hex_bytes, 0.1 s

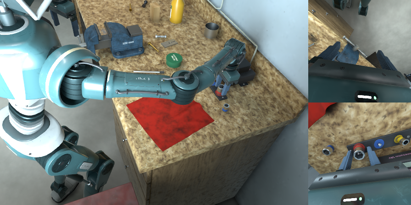R 320 775 769, 1 100 0, -32 0 95, 45. L -340 628 951, 0 100 0, -81 0 59, 110. Base. Camera 1180, 3 75 66, 100 -5 0

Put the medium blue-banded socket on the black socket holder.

8107B6768800800800AD5800800800800800800000800800800
